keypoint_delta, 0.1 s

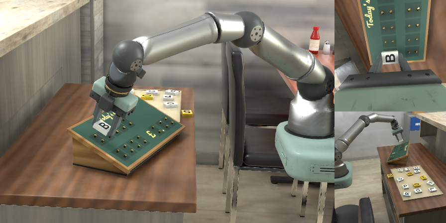R -150 471 1378, -30 90 33, 83 41 -37, 44. Camera 590, 1 30 96, 100 -3 0

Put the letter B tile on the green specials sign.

R497505501507504496493496502
